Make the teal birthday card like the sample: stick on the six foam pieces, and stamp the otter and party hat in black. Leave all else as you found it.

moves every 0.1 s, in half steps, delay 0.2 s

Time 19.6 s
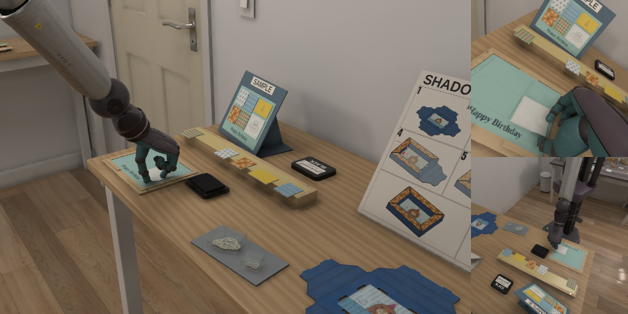C525 R453629497488599504582508556015t515525624i516565623m507544572r490540564l479539558e400505441

R478500489463500483500t501514495i502487496m500500497r500500497l500500498
R479498491465500482500t499486504i498511504m500500502r500499503l500500502
R480498493466500481500i498511504r500499503l500500502
R484500493475500486500
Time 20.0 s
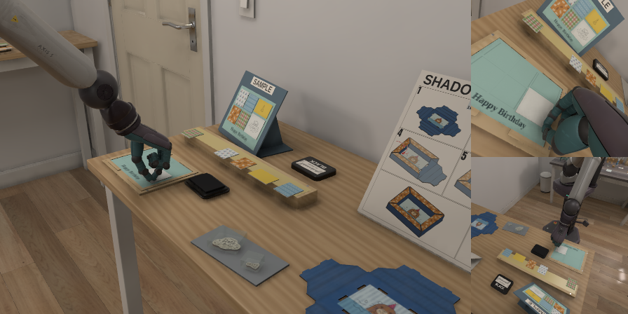C525 R450629495496599485583512554000t516544620i517554622m507543570r490540562l479540556e378510455

R488502498i499509502m499500502r500500502l500500502
R487504510i499508502m499500502r500501501
R482504525r500501501
R474504537i499507501m500500501l500499501
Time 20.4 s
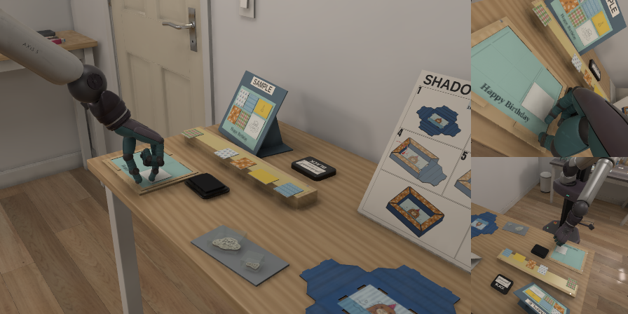C525 R448628495504596471584513553008t515530624i516561625m507543572r490539565l479540558e364518462

R470506543i499506501
R468506543
R470506543
R488506539
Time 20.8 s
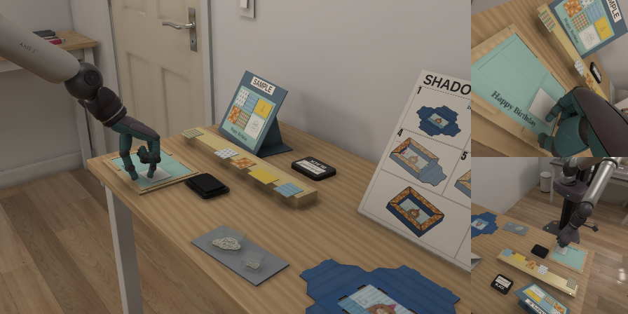C525 R445628498504595470584513552010t515529624i515565625m506544574r490540566l479539560e360520464

R510506530
R527506508i500502500
R534506484
R536504466
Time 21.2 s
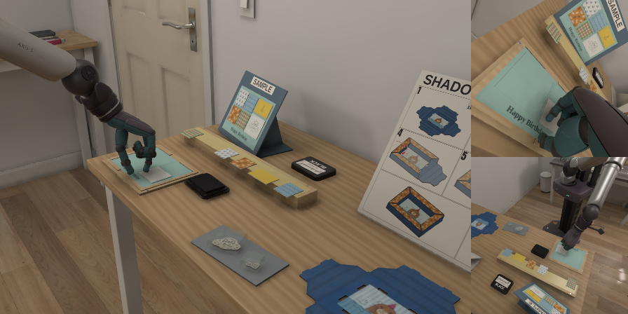C525 R442628506504595470584513552010t515529624i515565625m506544574r490540566l478539560e357524466

R533504454i499507502
R532504452
R533504454
R537506474i499505501
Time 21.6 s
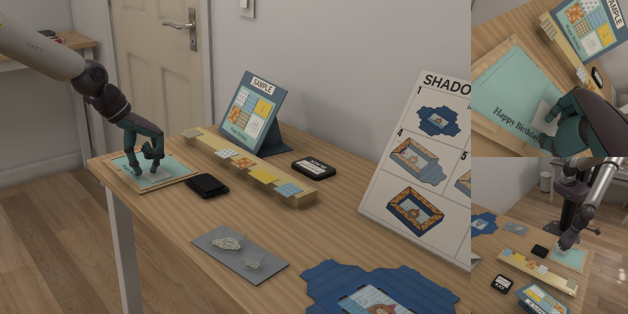C525 R447628504504595470584513552009t515529624i516563625m506544574r490540566l478539560e362522465

R537506496
R518506518
R498506531
R480504541e478526515
